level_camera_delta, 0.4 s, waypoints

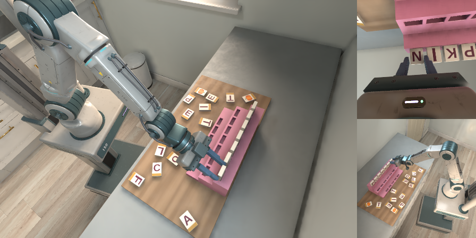R 56 567 185, 70 57 -43, 53 -1 85, 40. Base. Camera 718, -9 83 55, 99 11 0

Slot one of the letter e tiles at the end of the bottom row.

R480490525497491516500 B500500500
